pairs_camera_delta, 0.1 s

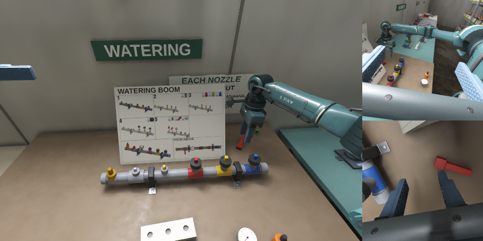R 251 59 666, -5 86 51, 2 -51 86, 47. L -228 -37 214, 98 -7 20, 20 59 -78, 110. Base. Camera 548, 0 -80 -60

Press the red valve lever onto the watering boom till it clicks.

R: position x=+1 y=+2 z=+20 rotation rx=+0.5 ry=-20.8 rz=-11.9
